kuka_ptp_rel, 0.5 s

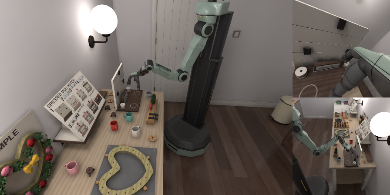R joints 27 15 106 -28 -92 59, 550 -332 163, 21 -1 -98, 0 -100 1, 115, tips 20 -12 148, 31 125 149, 8 123 150, -13 49 79. Torso joints 687. Base. Camera 1325 604 896, -58 -58 -58, -71 71 -1

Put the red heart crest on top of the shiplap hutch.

PTP_REL {A1 -1.14, A2 -0.04, A3 2.86, A4 1.34, A5 -2.19, A6 -5.44}
GRIP(92.6)
SET_thumb({thumb_x -1.0, thumb_y 16.1, thumb_z 1.2})
SET_index({index_x -0.2, index_y -12.3, index_z 1.1})
SET_middle({middle_x -0.2, middle_y -14.0, middle_z 0.0})
